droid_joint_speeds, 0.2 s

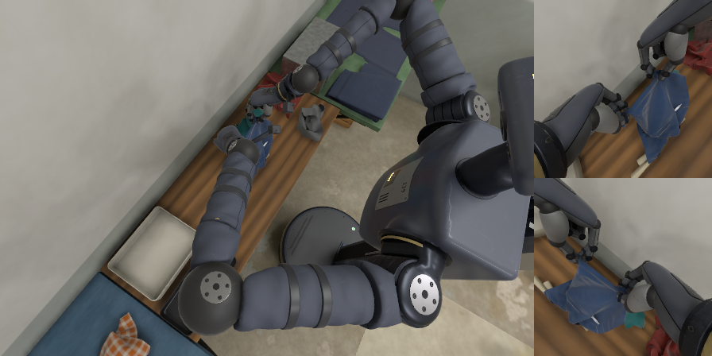R joints 112 36 -124 112 55 -40 86, 554 -75 199, 3 18 -98, 97 24 7, 0, tips 16 44 122, 23 56 125, 6 55 124, -10 43 56, -22 42 51. L joints 107 35 -118 109 61 -38 72, 553 44 198, -1 -19 -98, -92 39 -7, 0, tips 17 -45 122, 24 -57 126, 5 -53 124, -10 -43 56, -22 -42 51. Torso joints 715. Base. Camera 311 347 876, 14 -35 -92, -85 -52 7

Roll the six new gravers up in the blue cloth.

[0.00, -0.09, 0.03, -0.13, 0.12, 0.02, -0.07, 1.00, 0.000, 0.000, 0.000, 0.000, 0.000, 0.000, 0.000, 0.000, 0.000, 0.000, 0.000, 0.000, 0.000, 0.000, 0.000, 0.04, 0.02, -0.02, -0.10, 0.16, 0.06, -0.18, 1.00, 0.000, 0.000, 0.000, 0.000, 0.000, 0.000, 0.000, 0.000, 0.000, 0.000, 0.000, 0.000, 0.000, 0.000, 0.000, 0.000, 0.000, 0.000, 0.00]
